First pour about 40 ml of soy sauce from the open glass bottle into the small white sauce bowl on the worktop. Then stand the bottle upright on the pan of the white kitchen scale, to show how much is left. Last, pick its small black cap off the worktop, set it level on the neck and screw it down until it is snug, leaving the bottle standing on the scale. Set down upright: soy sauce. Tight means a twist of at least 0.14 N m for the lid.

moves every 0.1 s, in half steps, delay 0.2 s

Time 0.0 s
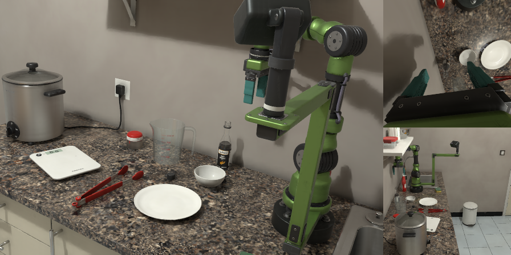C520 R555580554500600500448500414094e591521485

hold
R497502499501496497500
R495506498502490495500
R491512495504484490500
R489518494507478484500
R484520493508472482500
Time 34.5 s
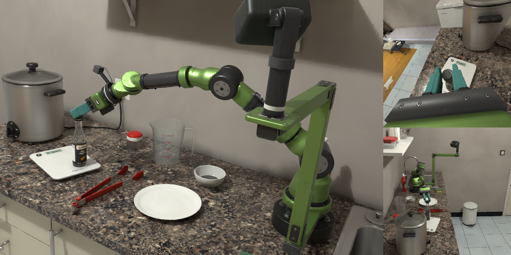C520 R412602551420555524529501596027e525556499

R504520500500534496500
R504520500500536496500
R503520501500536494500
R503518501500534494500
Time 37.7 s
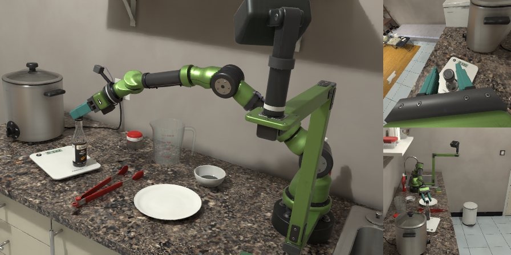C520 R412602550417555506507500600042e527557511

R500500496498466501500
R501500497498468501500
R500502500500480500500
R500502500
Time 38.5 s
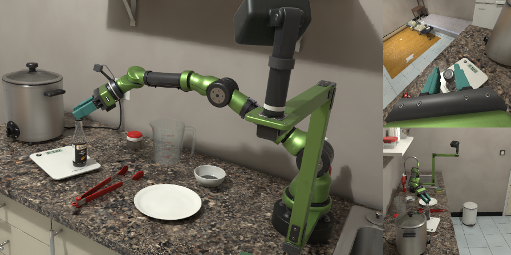C520 R412602549419555480476500597028e526568522

hold
hold
R500508500499500498500
R500516500498502496500
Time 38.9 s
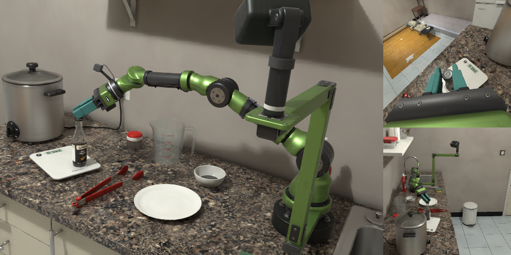C520 R412602549419555480476500597027e526568522

R500518500500514496500
R500518500501528497500
R501518502501534497500
R501518502500534496500
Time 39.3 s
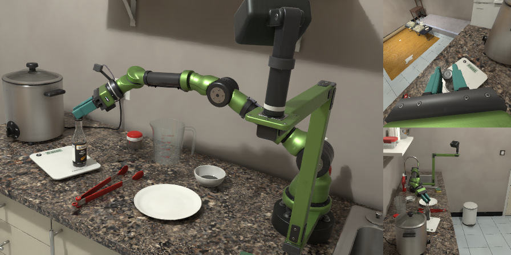C520 R412602549418555486483500599027e527563518

R502518504498534496500
R503520503498536496500
R503520501500536496500
R503520501500534496500
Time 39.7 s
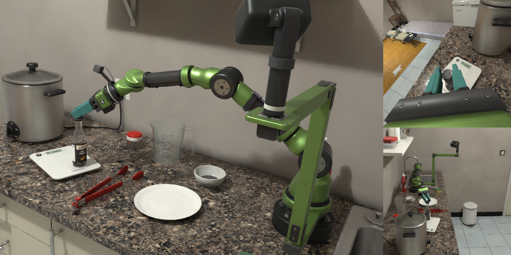C520 R412602550417555507509500600027e527556508

R503520503498534496500
R503520503498534496500
R504520500500534496500
R504520500500536496500
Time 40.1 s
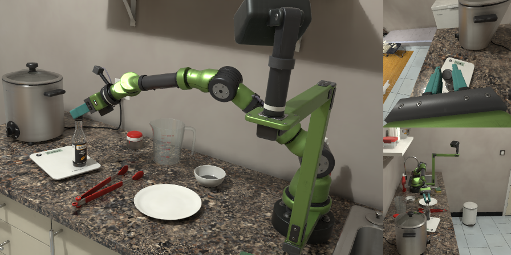C520 R412602551421554529535501594027e523558495

R503520503498536494500
R503518501498534494500
R504518500498534496500
R504518500498536496500
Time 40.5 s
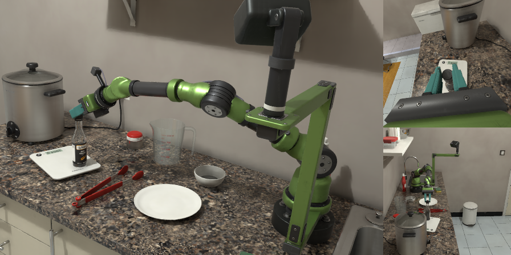C520 R412602552431555548558501582027e518567484

R504518500498536494500
R504516498498534496500
R504512500499522498500
R503508501499508498515
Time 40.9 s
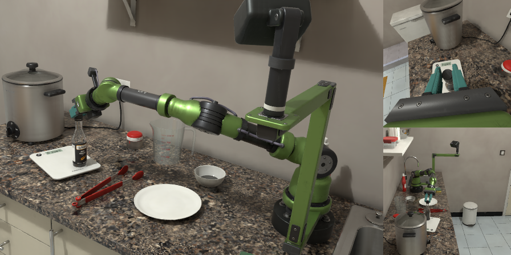C520 R413602552446555564577500564027e514578484

hold
hold
hold
R500498500
